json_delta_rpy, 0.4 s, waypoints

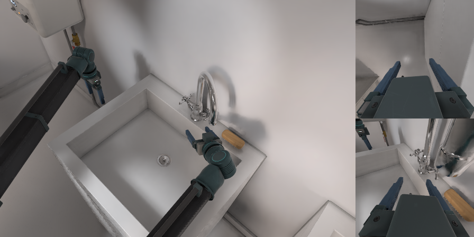R 905 58 215, 45 74 -50, 84 -54 -5, 64. L 796 571 95, 0 0 -100, 0 -100 0, 80. Camera 422 -273 1048, 45 41 -79, 69 -73 2

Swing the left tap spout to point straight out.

{"right": {"position": {"x": 17.1, "y": -31.1, "z": 82.7}, "rotation": {"roll": 17.2, "pitch": -12.3, "yaw": -0.2}}, "left": {"position": {"x": -0.1, "y": 0.3, "z": 0.1}, "rotation": {"roll": 0.0, "pitch": 0.1, "yaw": 0.0}}}
